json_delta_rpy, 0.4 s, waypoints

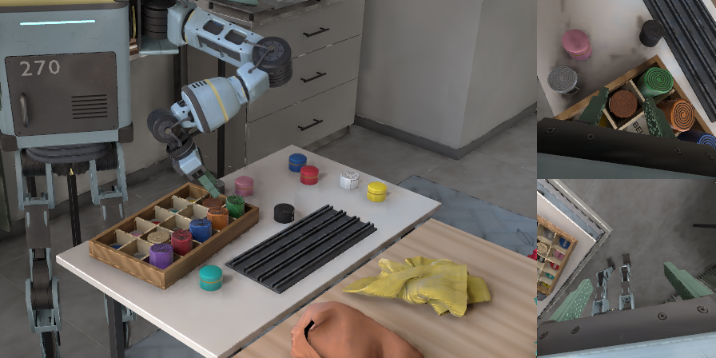R 385 -197 371, 0 0 -100, 0 -100 0, 110. L 305 338 87, 3 56 -83, 100 -5 0, 54. Base. Camera 2035 0 1025, -86 24 -46, 25 97 3

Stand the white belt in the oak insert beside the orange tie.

{"right": {"position": {"x": 0.1, "y": -0.1, "z": 0.2}}, "left": {"position": {"x": -16.5, "y": 72.9, "z": 17.4}, "rotation": {"roll": 0.4, "pitch": 0.2, "yaw": 5.3}, "grip": 0.62}, "base": {"forward": 0.0, "left": -0.1, "turn_left": 0.0}}
